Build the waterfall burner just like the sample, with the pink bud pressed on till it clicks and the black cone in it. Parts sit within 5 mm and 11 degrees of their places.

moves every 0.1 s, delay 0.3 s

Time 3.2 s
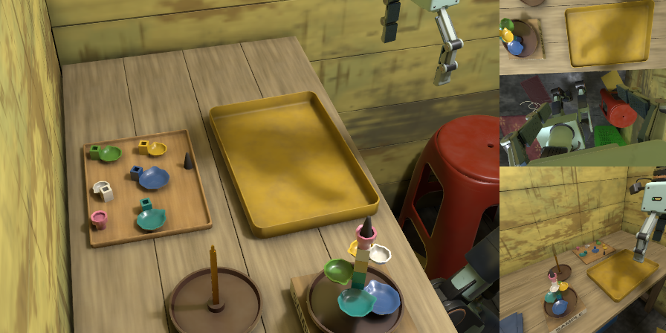C541 R570660499501600500456500590138e656596486

hold
B502498499
B506494496
B512489493
B518483490
B523478486
B528473483
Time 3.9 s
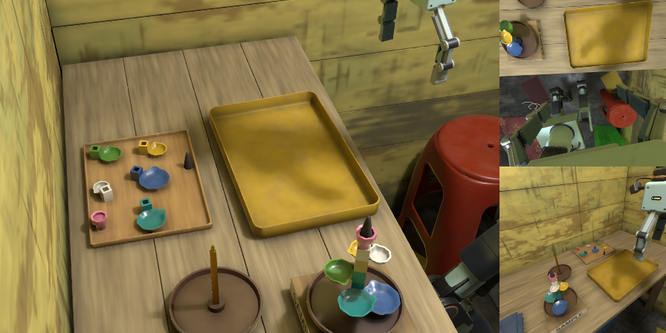C541 R567660501501600500457500590138e653596487

B532469481
B534467480
B536465478
B538463477
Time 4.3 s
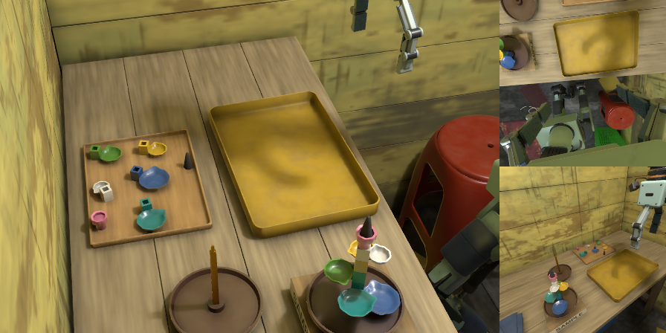C541 R554660509501600500460500592138e642596491

B538464477
B537464477
B536465478
B534468480
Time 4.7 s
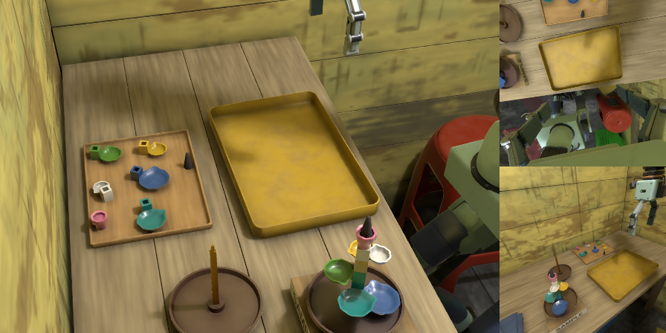C541 R532660526501600500468500595138e616596502

B531471482
B525476485
B520481488
B515486491
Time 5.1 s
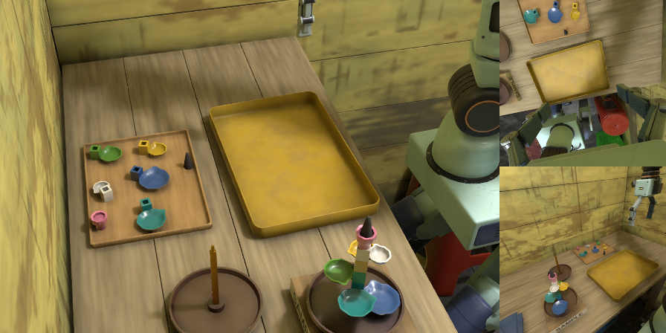C541 R515660541501600500473501596138e598596512

B510491494
hold
hold
hold
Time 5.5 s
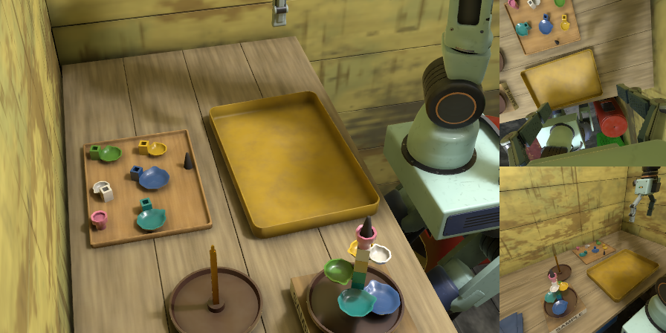C541 R508660548501600500476501597138e590596516

R493505496500499500494
R484512490500497500482
R474519484500495500500
R468524479500492500476
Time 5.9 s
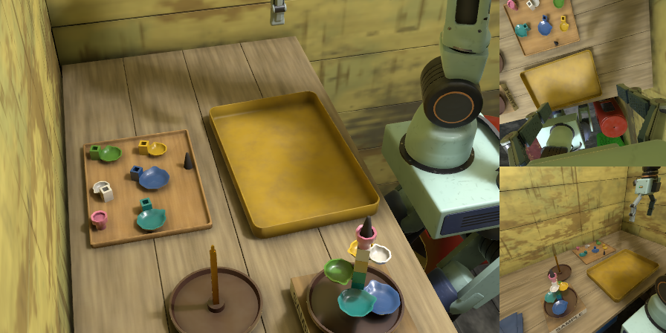C541 R507661548501600500476500597137e588596517

R463527477500488500500
R462528476500486501479
R461528475500484501500
R460529474500482501479
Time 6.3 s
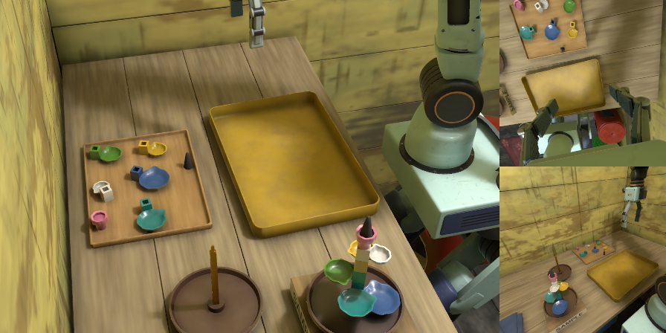C541 R495669541501600500467501594109e581597517

R460529475500482501500
R461529475500481501478
R461528475500480501500
R461528476500480501479
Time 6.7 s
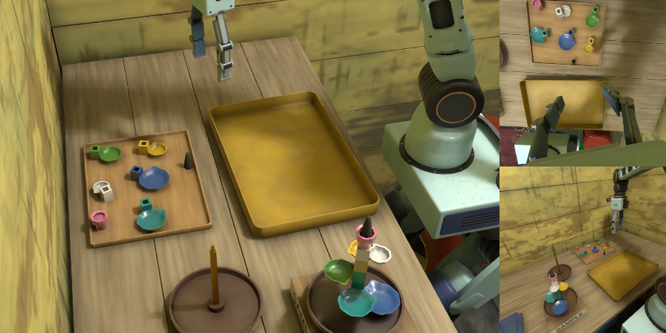C541 R476683529501600500442500581079e562602516

R461529476499480501500
R462529476499481501476
R463532476500482501500
R466534479500483502486
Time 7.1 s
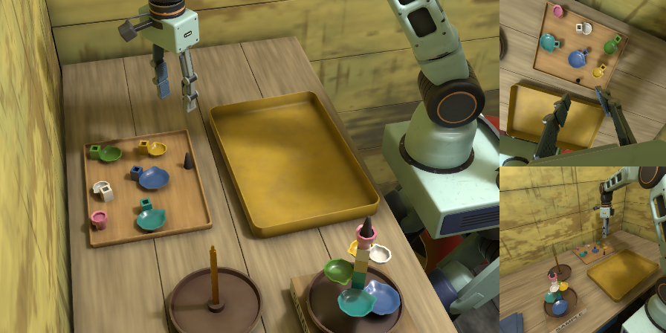C541 R461694519501600501422501563054e549608514

R471538483500486502500
R478539488500490501500
R487532492500494501500
R495522497500497501500
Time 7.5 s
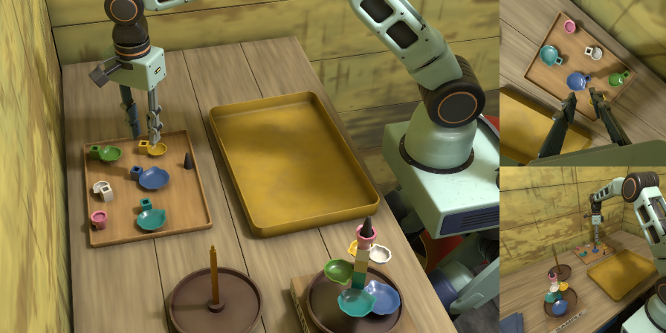C541 R446709509501600500408500540033e533619512

R499510500
R500504500
R500500500
hold
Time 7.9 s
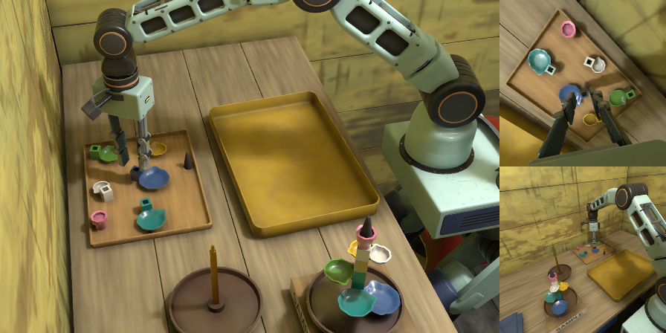C541 R441721506500600501405500532033e526627511

hold
hold
R500500501
R499500501
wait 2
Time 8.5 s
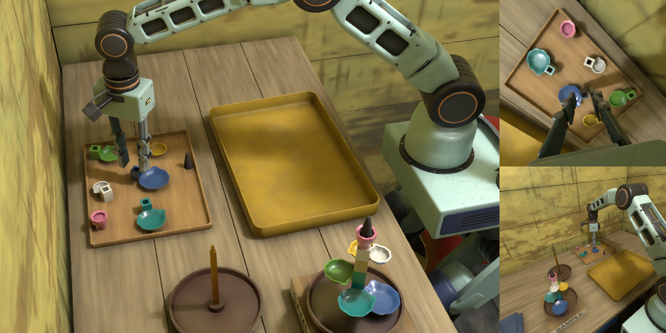C541 R441721506500600501405500532033e526627511

hold
R501505503
R501511505499500500500
R501514504
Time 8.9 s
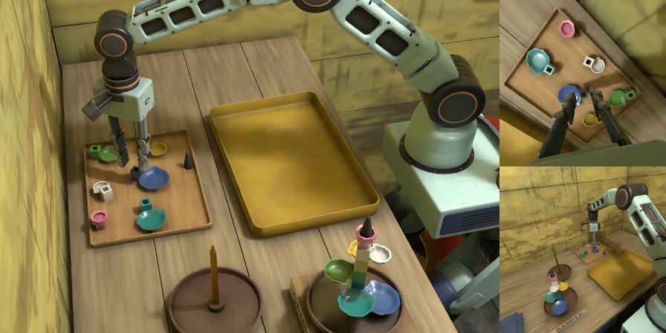C541 R441721506500600501405500532033e526627511

R500514502
R500509500
hold
hold
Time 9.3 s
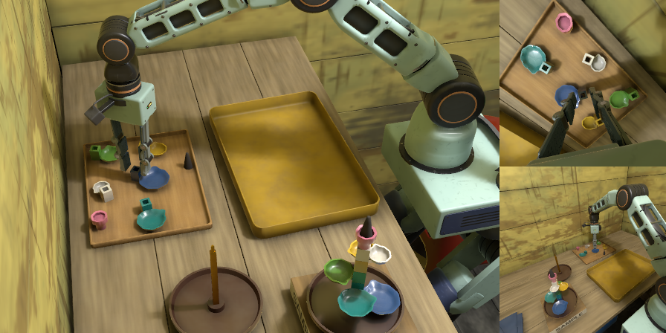C541 R441727508500600500405500532033e525628512

hold
R500500500500500500467
hold
hold
hold
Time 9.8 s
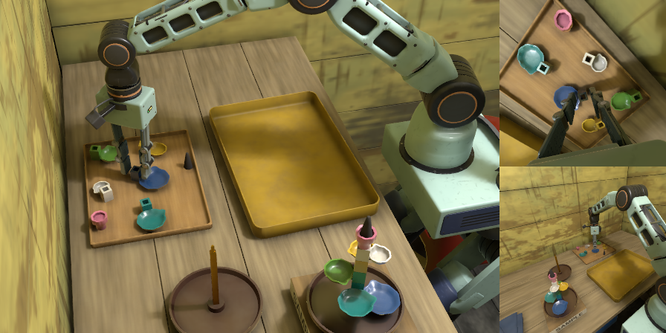C541 R441727508500600500405500532033e525628512

hold
hold
hold
hold
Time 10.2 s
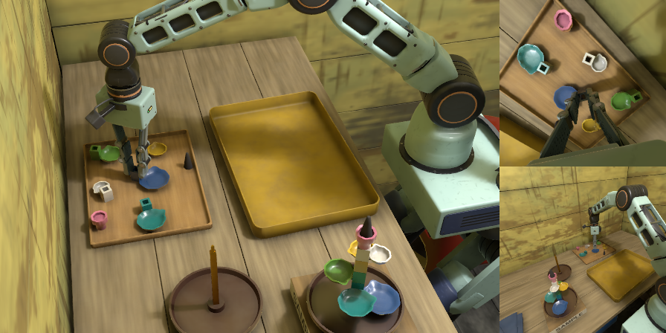C541 R441727508500600500405500532019e524628512

R500490500
R501478499
R503464495
R506458489500502500500
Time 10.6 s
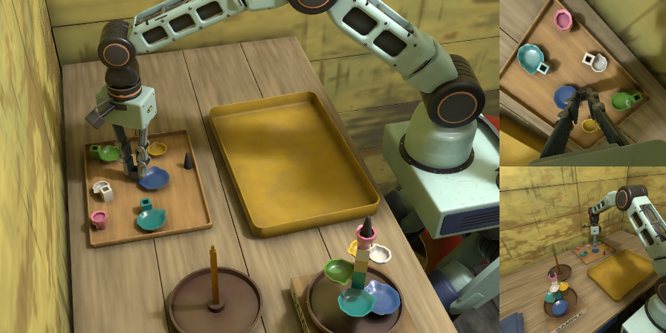C541 R441727508500600500405500532018e524628512

R512460477500511500500
R518466466500522499500
R522474459500532499500
R523479457500538499500
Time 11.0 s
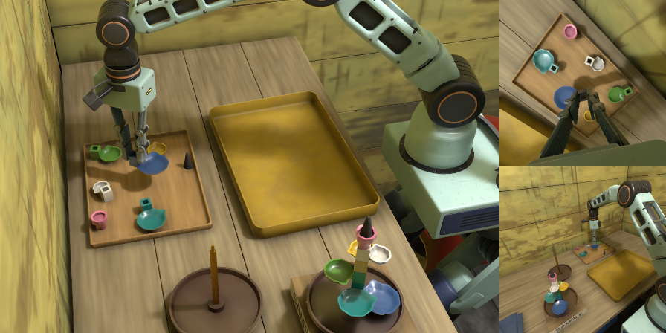C541 R443711505499600500407499536018e531622510

R522482460500540499500
R521483461499542499500
R520484464499543499500
R519485466499543499500
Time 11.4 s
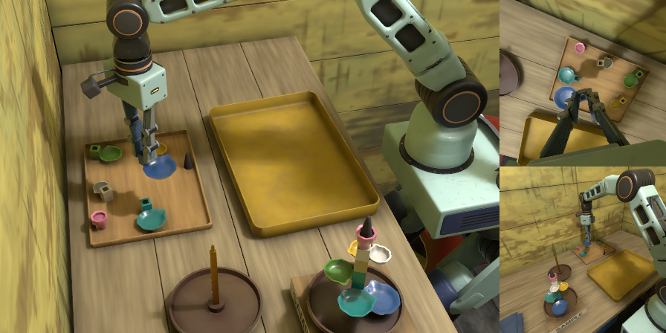C541 R453700487500600500435499576018e540615501

R518486466499543499500
R517486467500542499500
R518485466500543500500
R518486466499543500500
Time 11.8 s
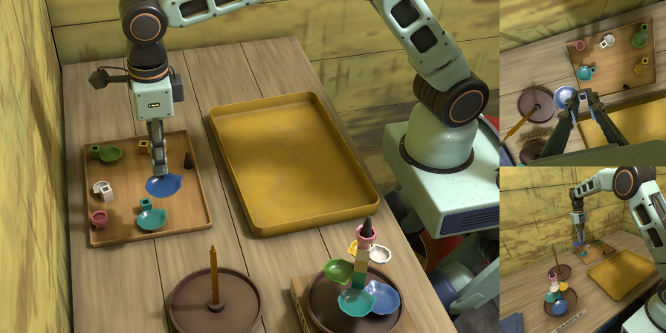C541 R460694473500600500485500599018e545613495

R519487465499543499500
R519489463499543499500
R521491460500542499500
R524491457500541500500
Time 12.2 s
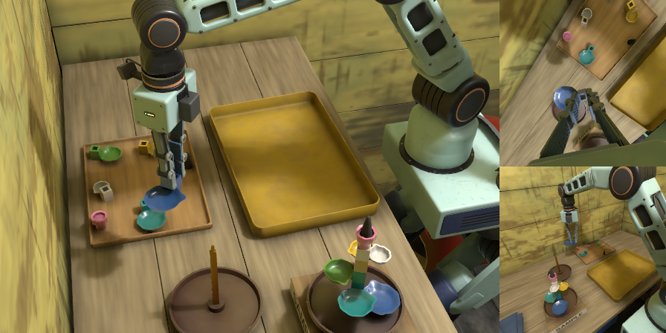C541 R468688459499600500547500588018e551611489

R524494455499536500500
R522497459499528500500
R517500467499519499500
R511501478500510499500
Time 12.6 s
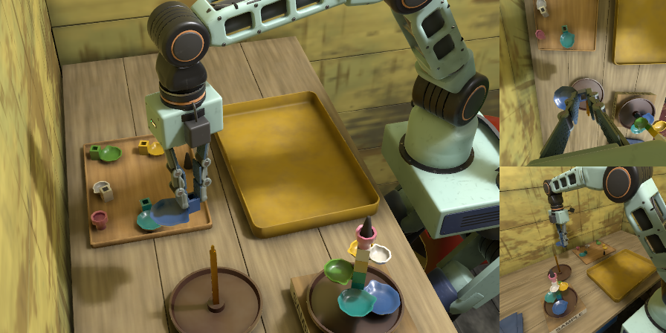C541 R478683439500600500593500538018e557611479

R506500490
R502500497499501500500
R500499500
hold
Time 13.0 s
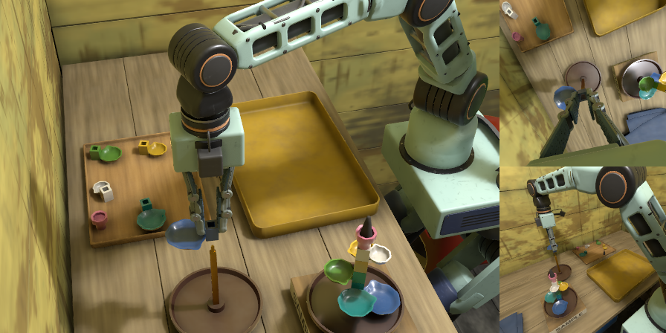C541 R485683426500600500599500514018e558613475

R500501500
R499505501501499500500
R497510502501497500500
R498513502
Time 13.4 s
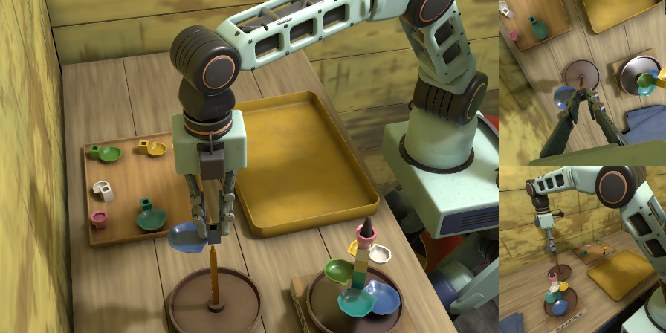C541 R485683426500600499599500514018e559613475

R499514501
R500513500
R500514500
R500519500
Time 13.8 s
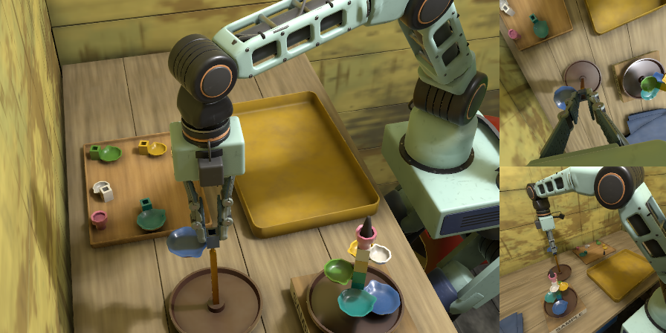C541 R484687427500600500599500516018e558613475

R500525500
R500531500
R500535500e499505492
R500538500
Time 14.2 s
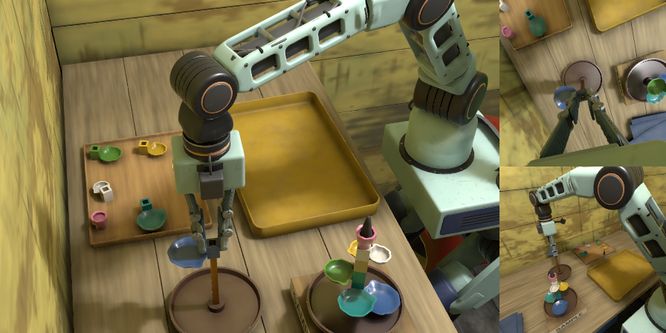C541 R484695427500600500599500516018e558614474

R500538500
R500532499
R500526500
R500521500
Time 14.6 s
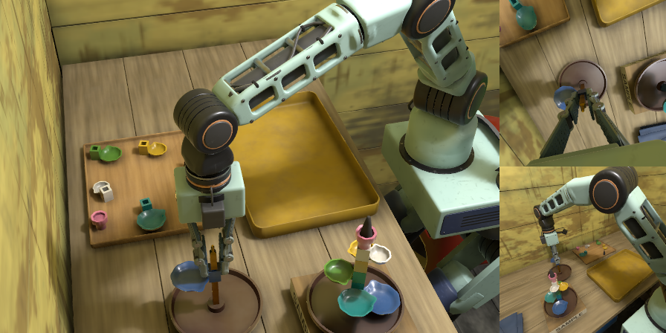C541 R484711427500600500599500516018e556617470

R500513500
R500506500
R500502500
hold
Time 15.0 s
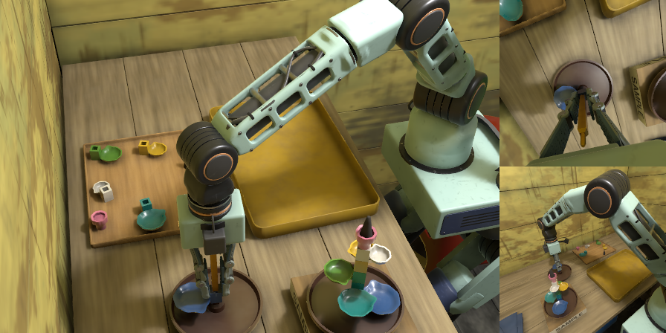C541 R484721427500600500599500516018e555619469

hold
R500500500500500500515
hold
hold
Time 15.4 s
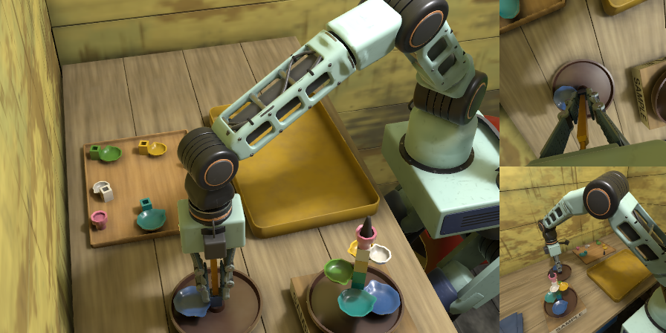C541 R484722427500600500599500516018e555619468

hold
hold
hold
R500490500
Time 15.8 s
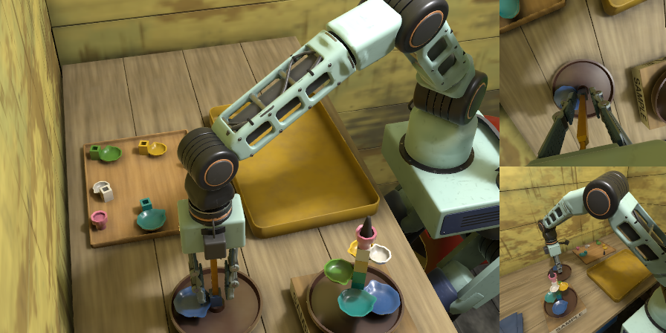C541 R484722427500600500599500516033e555619468

R500478500
R500464500
R500453500
R501447500
R499447502
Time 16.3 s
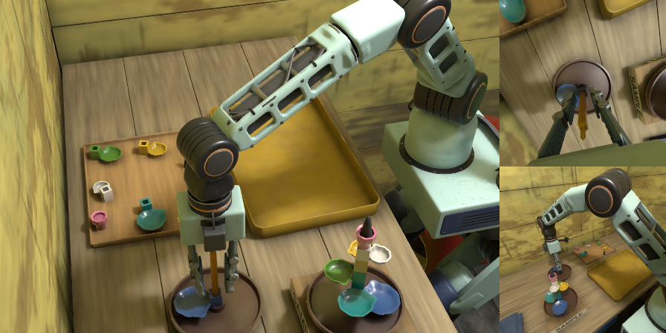C541 R484714427500600500599500516033e556617470

R493452511
R486461524500499500500
R478480536500498500500
R473498543500497500500
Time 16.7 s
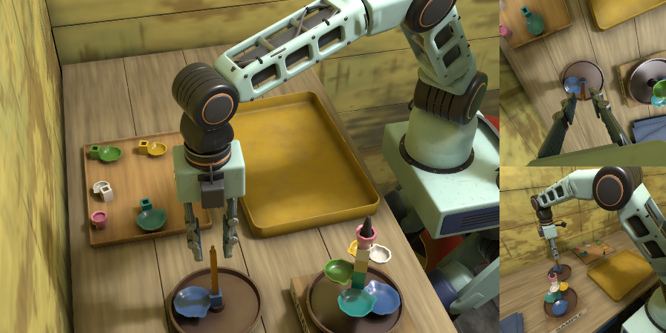C541 R483691428500600500599500516033e558613474

R471512545500496500500
R472517544500495500500
R473521544501494500500
R474523542501494500500
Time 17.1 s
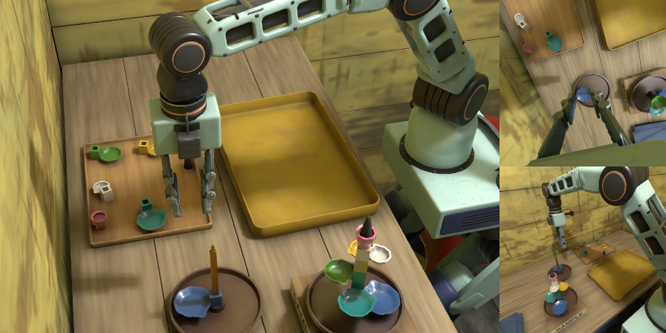C541 R473688446500600500598500521033e554612481

R474525542500494500500
R474525541500495501500
R475528541500495501500
R477530538500494501500
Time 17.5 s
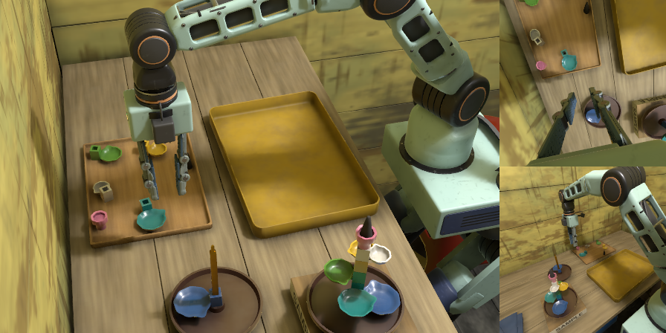C541 R461698464500600500596500529033e546615485

R480536533501495500500
R484537524501497500500
R491531513500498501500
R496523506
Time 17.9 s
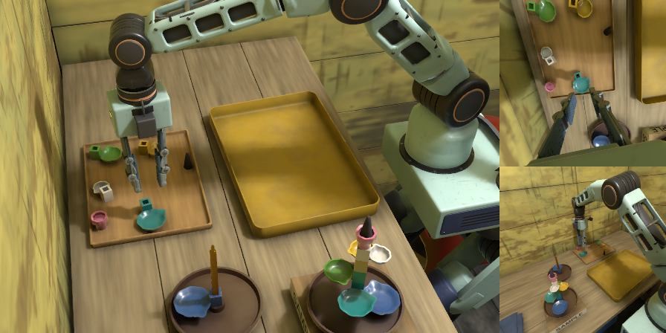C541 R451711481501600500593500537033e536621490

R499511501
hold
hold
R501500500
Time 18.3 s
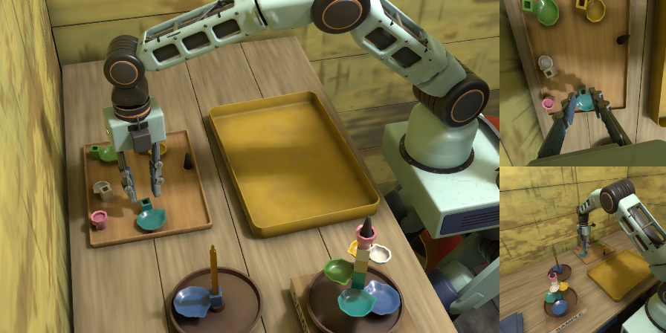C541 R449722485500600500592500539033e532624491

hold
R500503501
R500507502500499500500
R500511503
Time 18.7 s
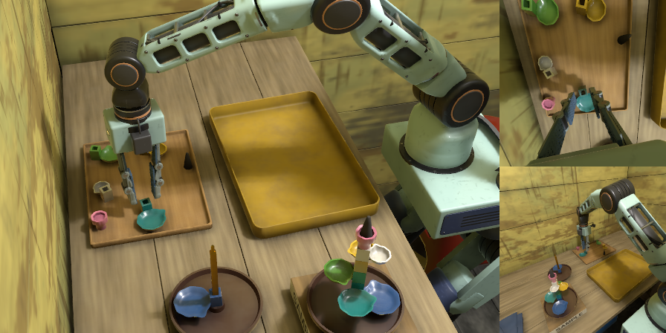C541 R449722485500600500592500538033e532624490

R499512502
R499510500
hold
hold
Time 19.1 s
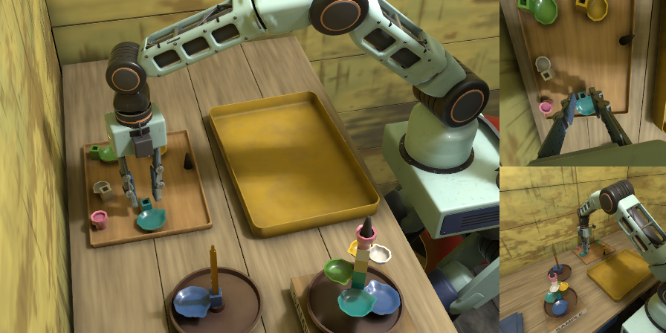C541 R449725486500600500592500539033e532625491

hold
R500500500500500500467
hold
hold
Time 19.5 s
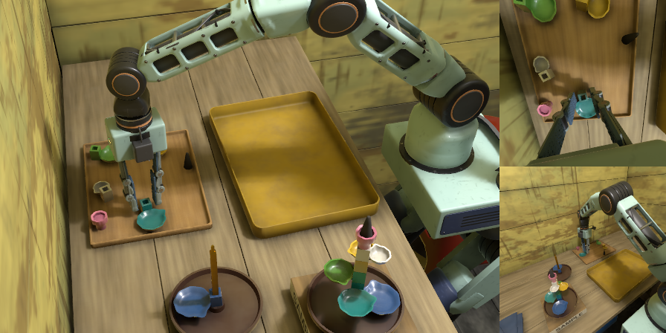C541 R449727485500600500592500539033e531626490

hold
hold
hold
hold
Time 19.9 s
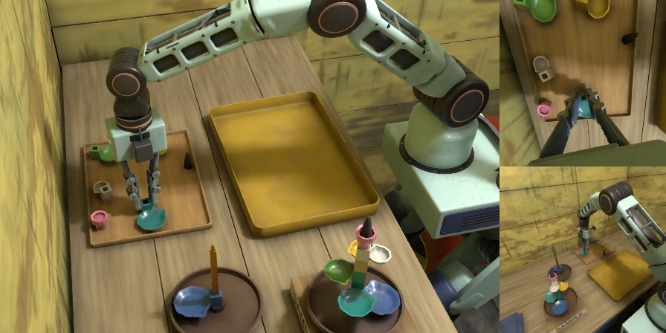C541 R449727485500600500592500539019e531626490

hold
R500490500
R501478500
R503464496
R506456490500498500500
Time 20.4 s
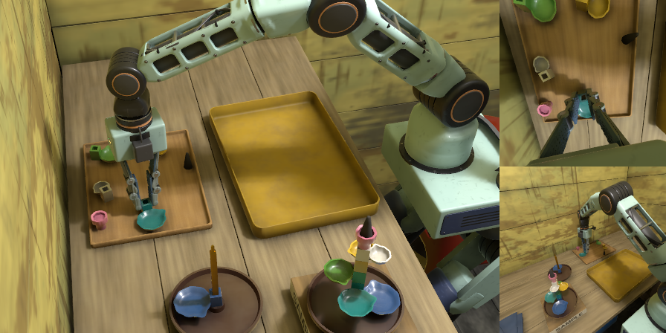C541 R449727485500600500592500539019e531625491

R512457481501485500500
R517463473501470500500
R518471470501462499500
R517477471500458499500
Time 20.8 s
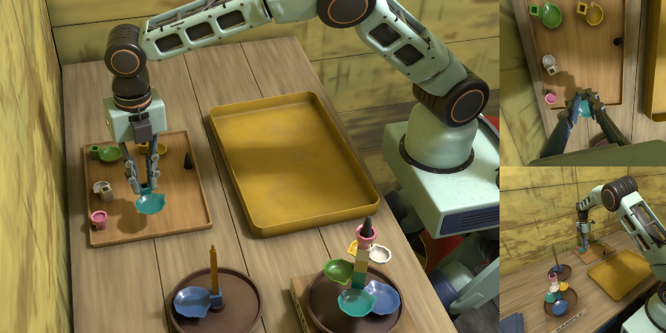C541 R450713483499600500591501540019e535621491

R516482473500457499500
R515483475500458500500
R514484476500457500500
R514485478500458500500
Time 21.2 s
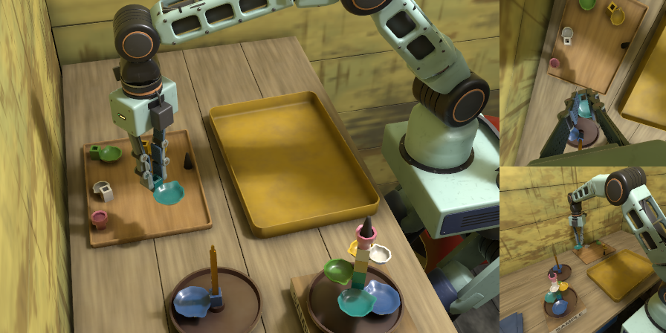C541 R457700471500600500558500581019e542616491

R513486479500457500500
R513487478500457500500
R513488478500457500500
R514489477500457499500
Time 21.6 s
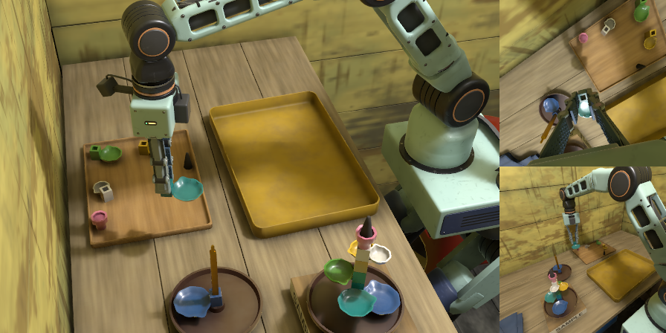C541 R464692460500600500490500599019e547613491

R515489476500457499500
R515491475500458500500
R516492473500458500500
R518493470500457500500
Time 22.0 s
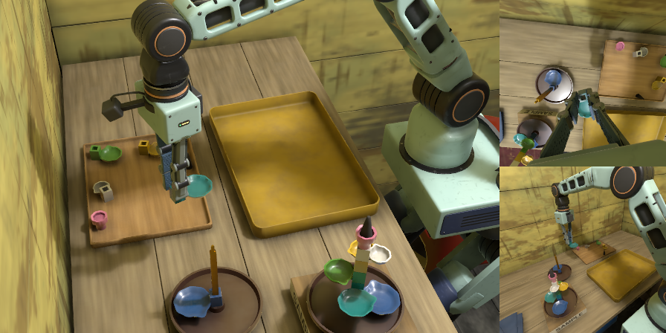C541 R469687451500600500437500578019e548612491

R520495466500459500500
R521497466500464500500
R518499470500474500500
R512500480499486500500
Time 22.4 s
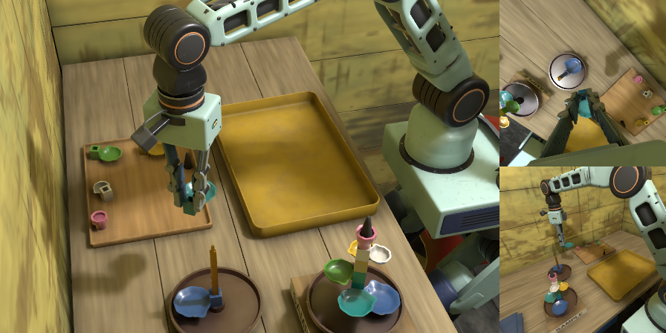C541 R476683439500600500403500525019e549612490

R507500489499494500500
hold
hold
hold
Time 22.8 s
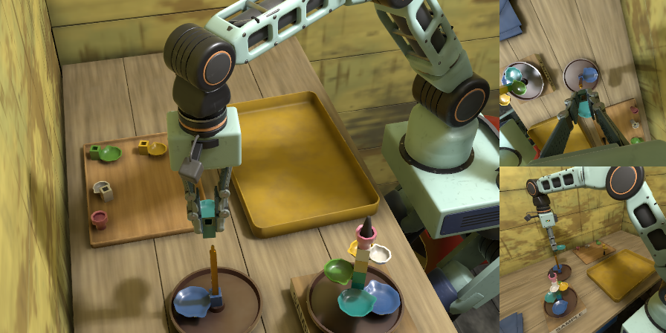C541 R484683427500600500401500485019e549613486

R501505499500502500500
R502510497500503500500
R501512498
R500512499500501500500
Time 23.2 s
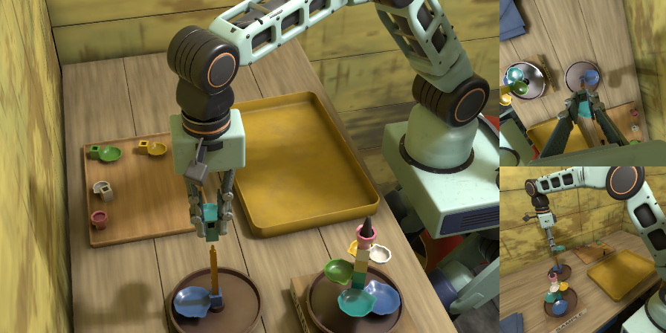C541 R484683426500600500401500484019e549613486

R500512500
R500512500
R500513500
R499516500
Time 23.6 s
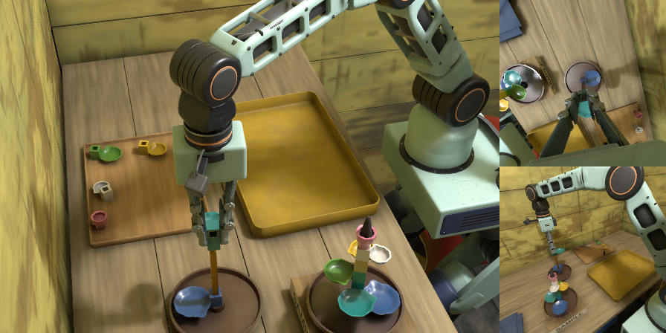C541 R485688425500600500401500487019e549613486

R501525499
R501531499
R501536499
R501537499
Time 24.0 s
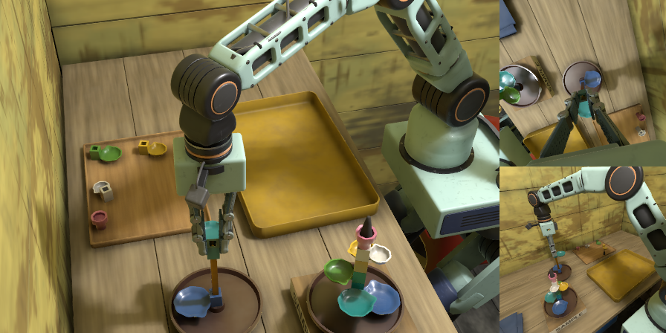C541 R485694426500600500401500487019e549613486

R501528499
R501522499
R501518499
R501513499
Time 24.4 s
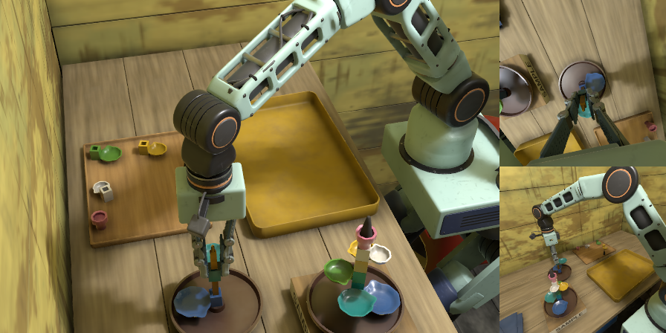C541 R485709426500600500401500487019e546615484

R501507499
hold
hold
R501500499500500500514
